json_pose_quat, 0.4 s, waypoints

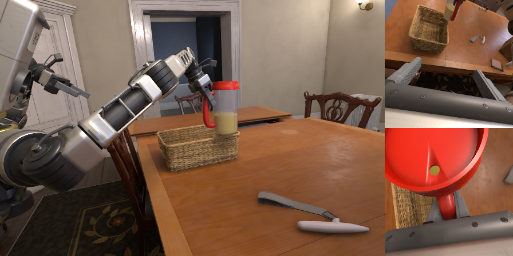R 633 -331 368, 33 -33 -88, -67 -74 3, 21. L 353 77 446, 42 -72 -56, -80 -58 15, 110. Camera -187 -661 506, 86 44 -26, 44 -89 -7
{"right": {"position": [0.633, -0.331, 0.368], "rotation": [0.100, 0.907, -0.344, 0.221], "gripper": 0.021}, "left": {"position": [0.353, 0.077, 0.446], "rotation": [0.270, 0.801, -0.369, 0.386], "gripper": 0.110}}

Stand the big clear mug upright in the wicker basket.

{"right": {"position": [0.671, -0.302, 0.344], "rotation": [0.069, 0.945, -0.216, 0.236], "gripper": 0.000}, "left": {"position": [0.352, 0.077, 0.446], "rotation": [0.271, 0.801, -0.369, 0.386]}}
